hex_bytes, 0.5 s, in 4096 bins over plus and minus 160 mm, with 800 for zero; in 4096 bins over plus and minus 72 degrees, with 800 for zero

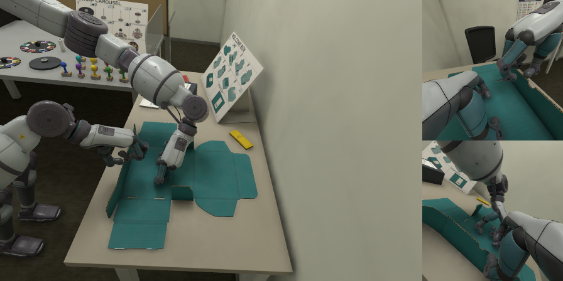R -192 562 488, 21 98 1, 95 -21 22, 18, tips 24 30 135, 26 82 135, 9 54 93. L -113 628 510, -45 89 -2, -4 0 100, 32, tips 25 -21 136, 24 -93 138, 9 -54 93. Base. Camera 1384, 7 67 74, 99 -11 0

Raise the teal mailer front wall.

85768A72188E775485E2D80082E7DC7FD8067F6800800800800800800800800800B6B7E27F18017F07F180D800800800800800800
